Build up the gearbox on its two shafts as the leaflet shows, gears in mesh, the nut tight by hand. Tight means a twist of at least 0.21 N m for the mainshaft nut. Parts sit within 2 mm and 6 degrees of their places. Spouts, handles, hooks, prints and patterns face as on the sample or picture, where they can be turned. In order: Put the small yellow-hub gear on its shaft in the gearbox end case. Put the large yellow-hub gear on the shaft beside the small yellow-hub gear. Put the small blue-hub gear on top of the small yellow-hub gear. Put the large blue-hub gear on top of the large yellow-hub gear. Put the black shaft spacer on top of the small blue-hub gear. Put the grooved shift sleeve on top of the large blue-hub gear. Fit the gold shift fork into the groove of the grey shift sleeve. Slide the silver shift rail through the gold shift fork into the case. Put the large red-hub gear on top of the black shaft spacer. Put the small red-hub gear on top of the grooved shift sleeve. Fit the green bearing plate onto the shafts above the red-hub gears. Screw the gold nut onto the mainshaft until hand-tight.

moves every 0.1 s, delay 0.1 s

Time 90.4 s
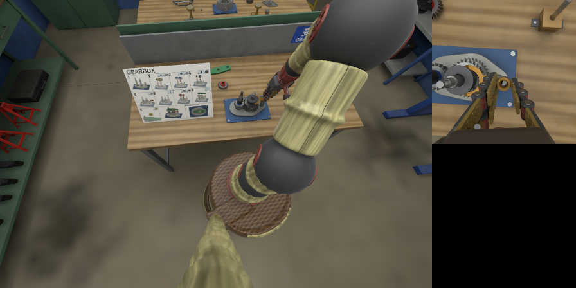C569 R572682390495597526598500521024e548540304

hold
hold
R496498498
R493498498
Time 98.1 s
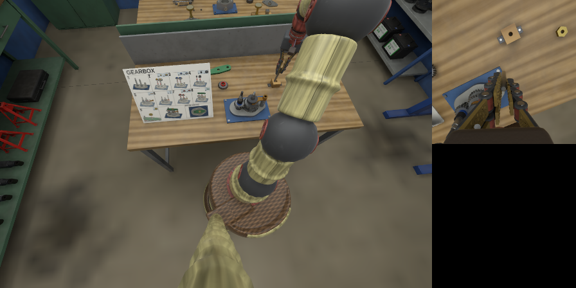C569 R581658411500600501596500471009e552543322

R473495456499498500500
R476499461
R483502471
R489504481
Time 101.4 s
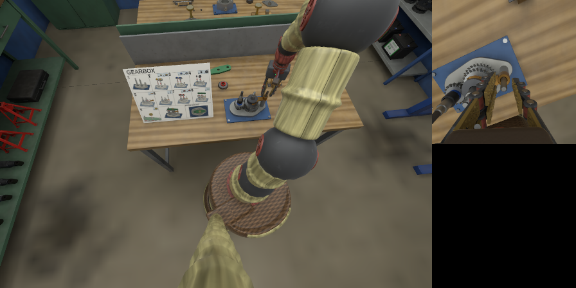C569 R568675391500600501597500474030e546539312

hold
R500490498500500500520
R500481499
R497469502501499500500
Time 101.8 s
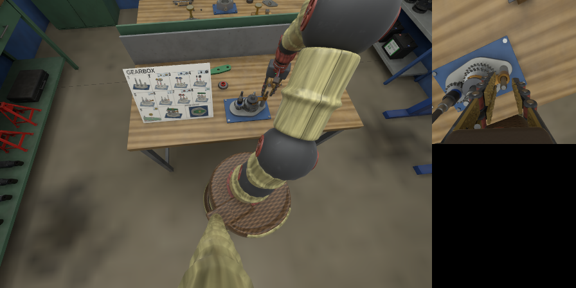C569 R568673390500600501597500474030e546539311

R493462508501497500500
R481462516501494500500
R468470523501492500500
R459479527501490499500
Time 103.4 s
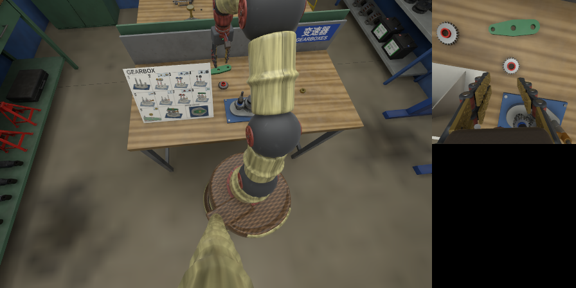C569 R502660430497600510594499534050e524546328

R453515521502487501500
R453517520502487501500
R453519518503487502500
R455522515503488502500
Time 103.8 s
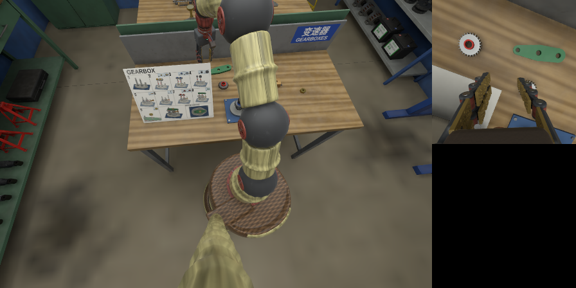C569 R481667439494599511586499552050e515554338

R456523514502489502500
R456527512502490502500
R458530508502490502500
R465532502502491502500
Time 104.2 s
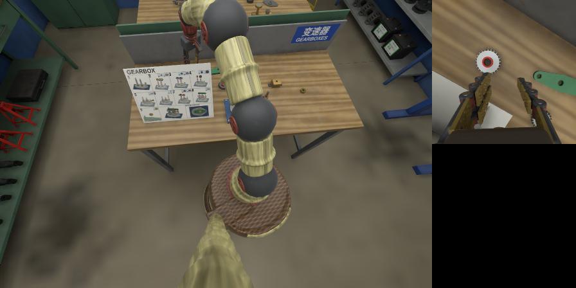C569 R462679444491599512576500565050e505565346

R473531497502493502500
R484525493501495502500
R493517493501497501500
R499508495
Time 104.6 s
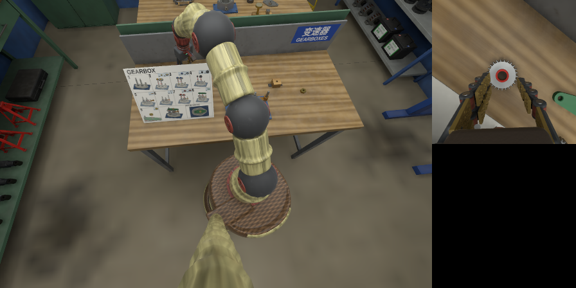C569 R451691443488599512569500572050e499573349

hold
hold
hold
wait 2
R502498500
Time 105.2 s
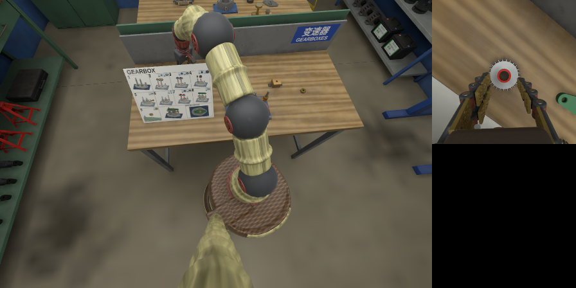C569 R451693442488598512569500572050e498574349

hold
R502499500
hold
hold
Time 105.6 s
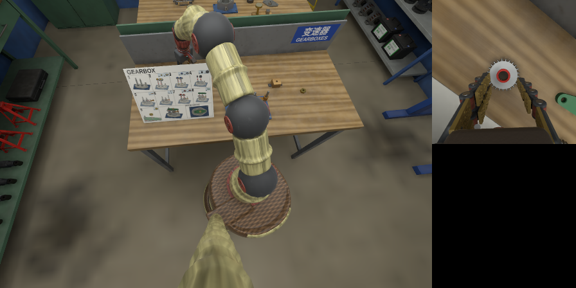C569 R451693443488598512569500572050e498574349

hold
R499504500
R497510501
R497515502
R497516502
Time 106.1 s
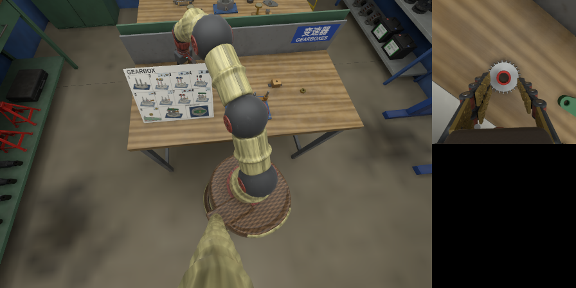C569 R450696443488598512569500572050e498576351

R499514500
R500510499
hold
R501500499
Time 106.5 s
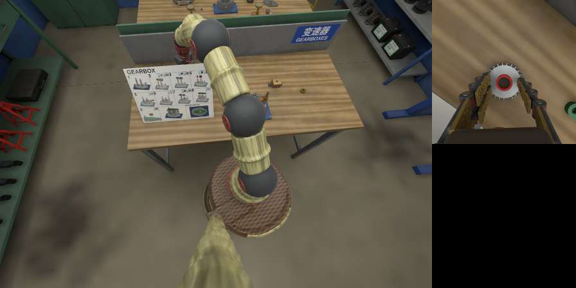C569 R449703444488598512569500572050e496580352

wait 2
R501499499500500500460
R501498499500500500460
R501498499500500500460
hold
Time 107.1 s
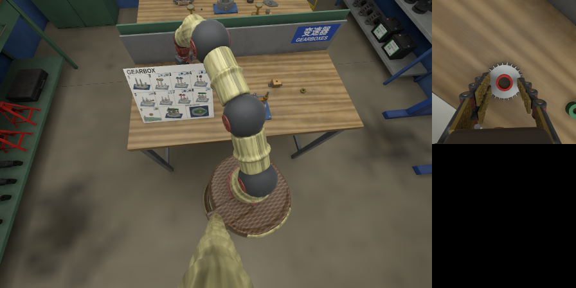C569 R449703444488598512569500572050e496580353

hold
R501498500500500500460
R501498500500500500461
hold
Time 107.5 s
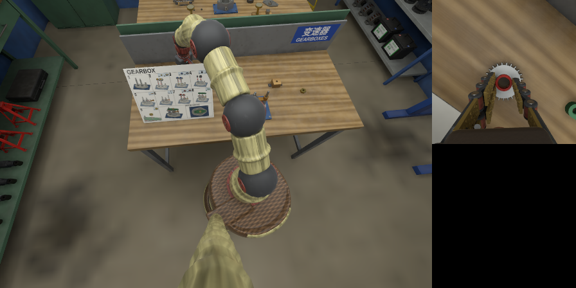C569 R449703444488599512569500572031e496580353

hold
hold
hold
hold
R501491499
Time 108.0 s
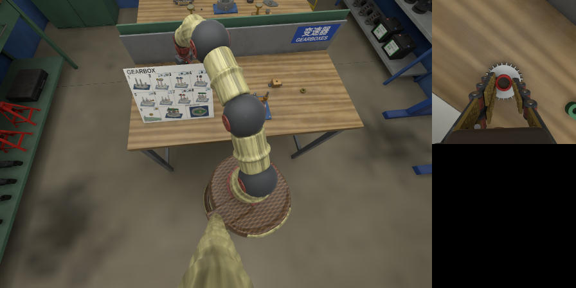C569 R449703444488599512569500572030e496580353

R502482500
R508468502501502501500
R516459502501504501500
R525455500500506500500
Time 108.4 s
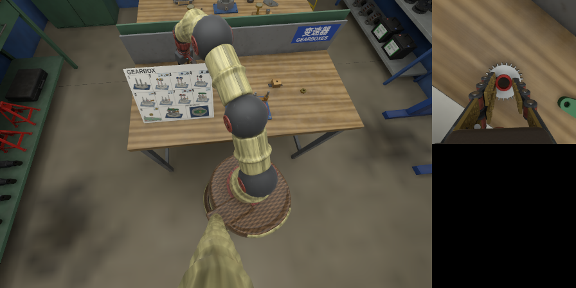C569 R452695444488598513571499571030e498576350

R532456497499507500500
R536459494500508500500
R539462491500509500500
R541465487500509500500
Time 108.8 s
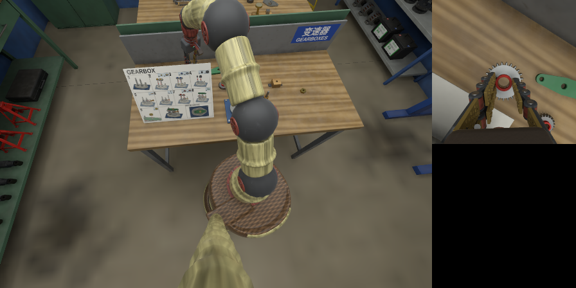C569 R465677443489598515578500563030e506564344

R542467485499510499500
R542469483499510499500
R543471483500510500500
R544474481500511500500
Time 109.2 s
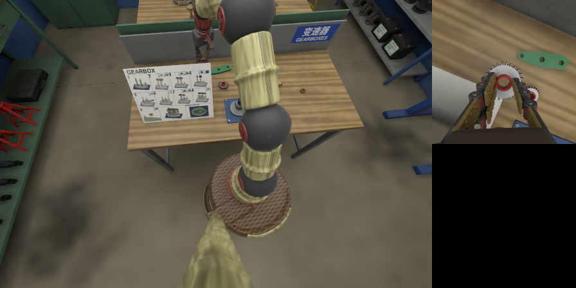C569 R483664437491598516586500551030e515553335

R544475479499511499500
R544476477499511499500
R543478476500511500500
R543480474500511500500
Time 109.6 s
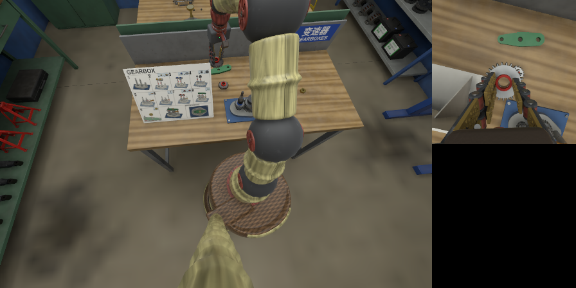C569 R502654428494598517593500536030e524544324

R543481472499511499500
R543483470499510499500
R541487468500510499500
R539491465500510500500
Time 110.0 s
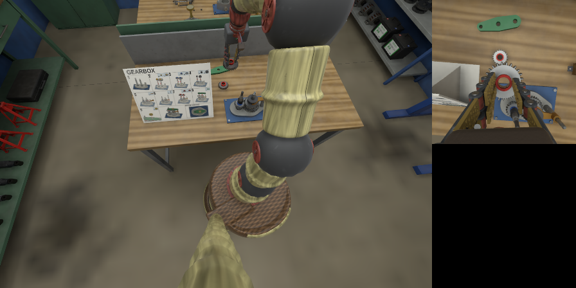C569 R520648417496598518598500521030e531537311

R536495461499509500500
R529502457499509499500
R521509455499508499500
R509515457499507499500
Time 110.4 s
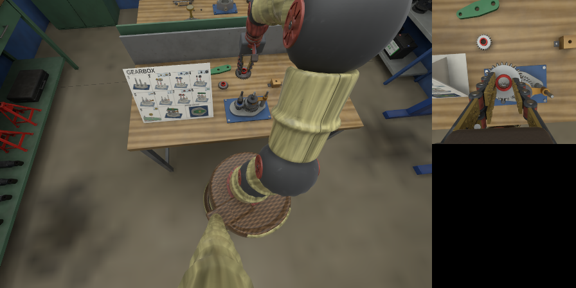C569 R534648401499598518600500507030e534532296

R499518463499506500500
R494516474499504500500
R493511484
R496504493500501500500
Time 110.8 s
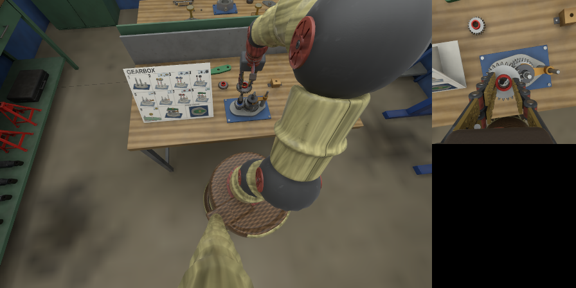C569 R534656388501598518600499500030e535531287

hold
hold
hold
hold
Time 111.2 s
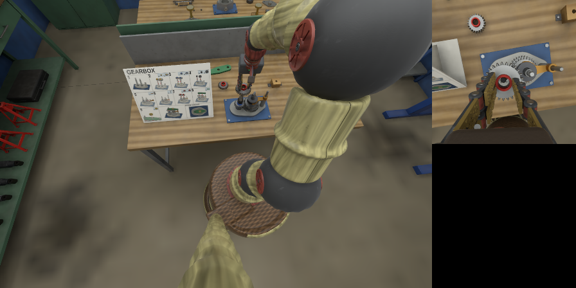C569 R534657386501598517600500499030e535531286

hold
R499497498
hold
hold
hold
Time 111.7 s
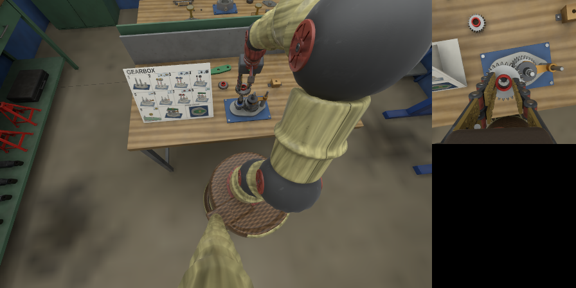C569 R534657386501598517600499499030e535531286

R500505498
R500513498
R500521499
R500524499
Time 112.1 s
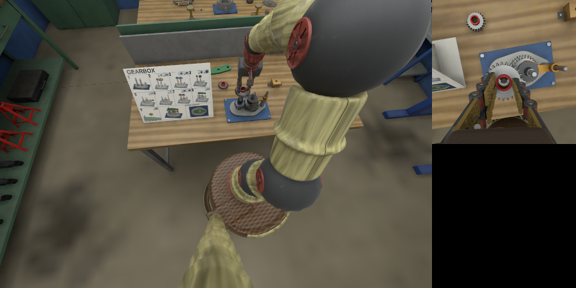C569 R533661386501598517600500499030e535532288

R500521498
R501515498
R501512499
R500513498
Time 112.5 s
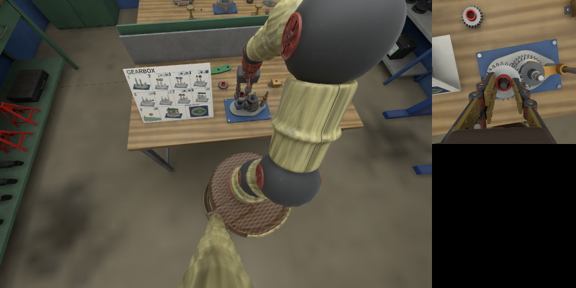C569 R534671386501598517600500499030e535534294

R500511499
R500508499
hold
R500499498
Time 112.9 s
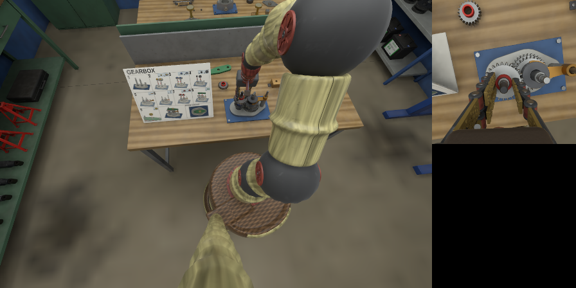C569 R534676386501598517600500499030e534536298

hold
hold
R500500499500500500515
hold
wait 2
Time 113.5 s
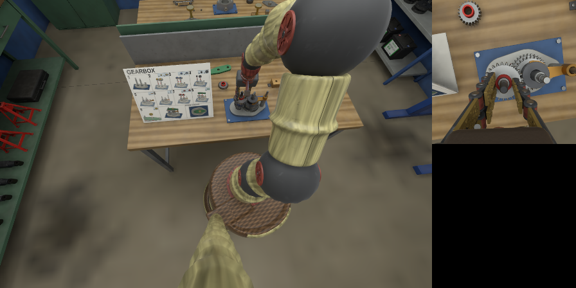C569 R533676386501598518600500499030e534536298

hold
hold
hold
hold
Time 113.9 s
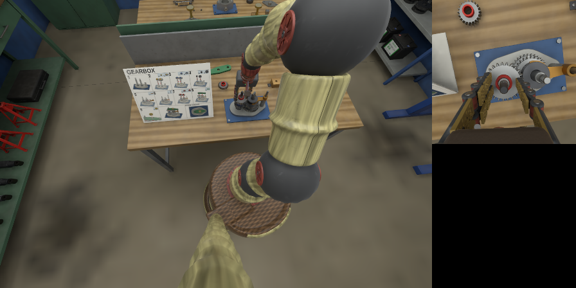C569 R533676386501598517600500499045e534536298

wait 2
R500491499500500500505
R499484501
R494482513500499500500
R487487526500497500500
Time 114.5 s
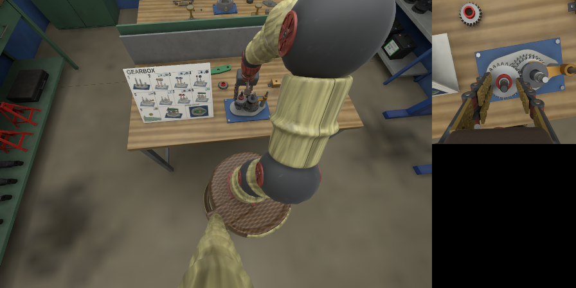C569 R533673386501598517600500499045e534535296

R482499539500496500500
R479512544500496500500
R479519545501496501500
R480521543501495501500
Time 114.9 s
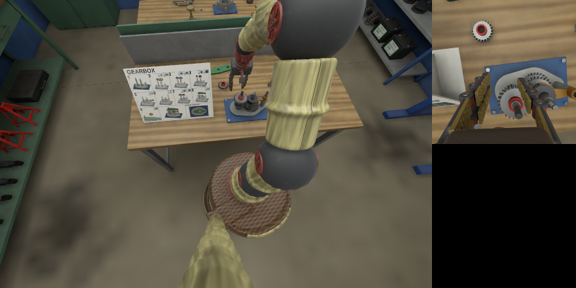C569 R526673402500599517600499504050e532539309

R480522541502495501500
R480524540502495500500
R482524537501496500500
R484523533501497501500
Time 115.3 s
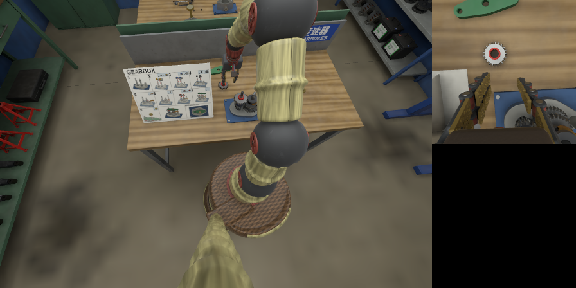C569 R517684420499599517599500511050e528549327

R489518523502498501500
R494513512
R497505504
R499500500
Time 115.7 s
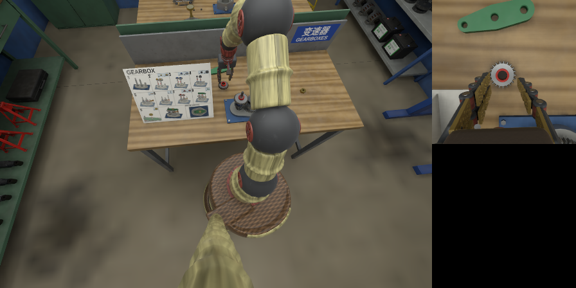C569 R512693430498599517599500514050e525557337

hold
hold
R499505501
R498511502
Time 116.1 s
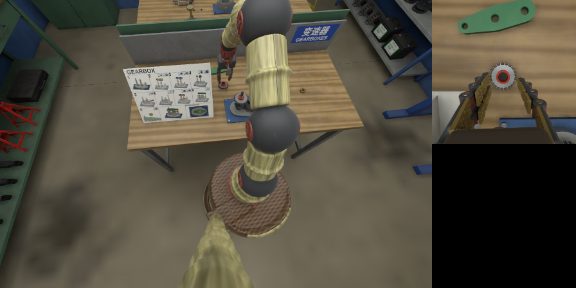C569 R512693431497598518599500514050e525557338

R498516502
R499515501
R499514499
R499509499
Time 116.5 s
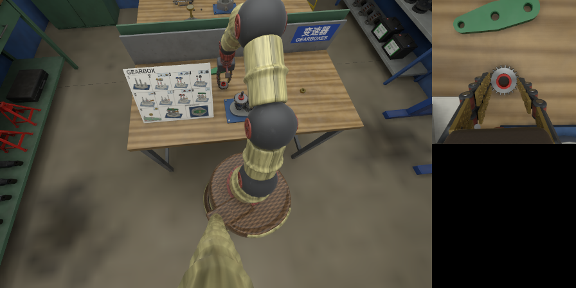C569 R511700432497598518599500514050e524561342

R500504499
hold
hold
hold
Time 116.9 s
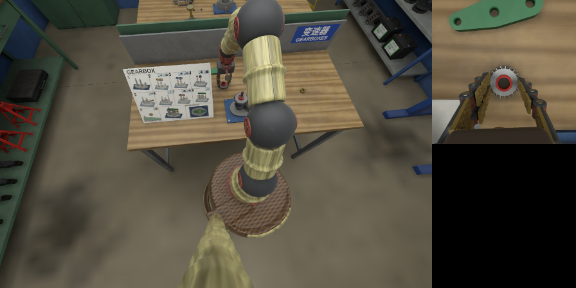C569 R511703432497598518599500514050e524563343

R500498499500499500460
R500498499500499500460
R500498499500500500460
hold
hold
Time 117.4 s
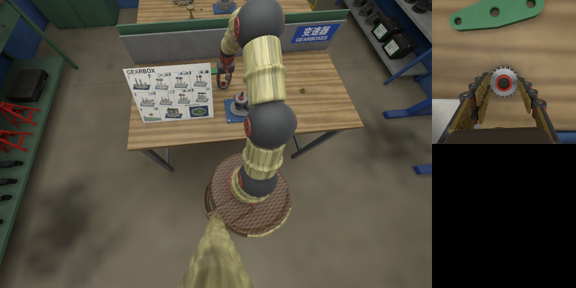C569 R511703432497598518599500515050e524563343

R499499499500500500460
R499499499500500500462
hold
Re498498506
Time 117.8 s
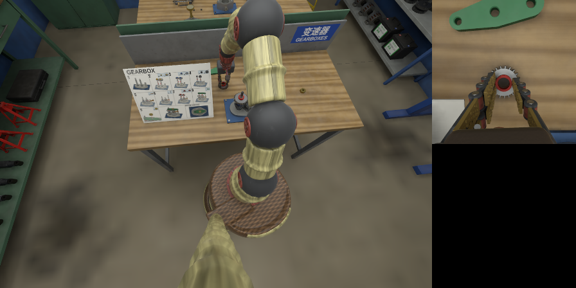C569 R511703432497598518599500515031e524563344

hold
hold
hold
R500491499
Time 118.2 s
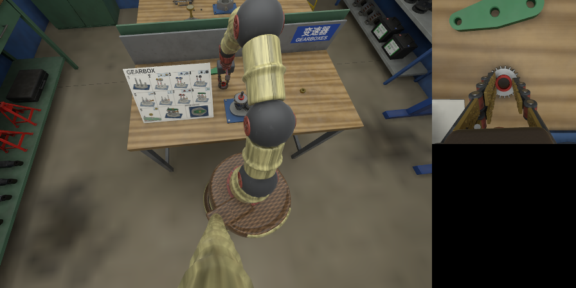C569 R511703432497598518599500515030e524562344

R501483498
R505471494501501500500
R510464487500503500500
R517461479500504500500
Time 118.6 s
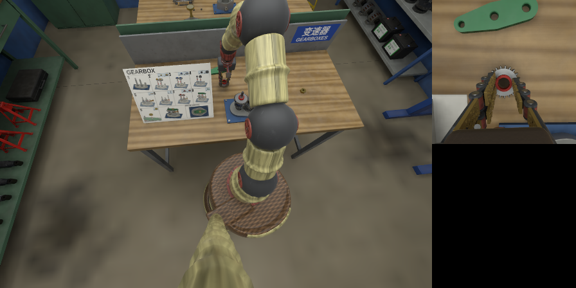C569 R513695430497598518599500514030e525559340

R522462474500504500500
R524464471500505500500
R526465469499506499500
R527468468499506499500
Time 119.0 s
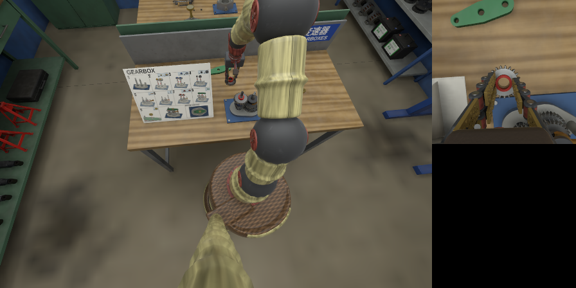C569 R522680420498598519600500507030e529547327

R527469468499506500500
R528470467499506500500
R529471466499506499500
R529473465500506499500
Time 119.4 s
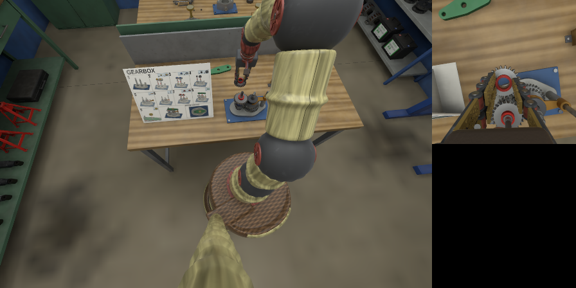C569 R534667406500598518600501498030e534538311

R529476465500505500500
R528480467499504500500
R525486471499504499500
R518495480
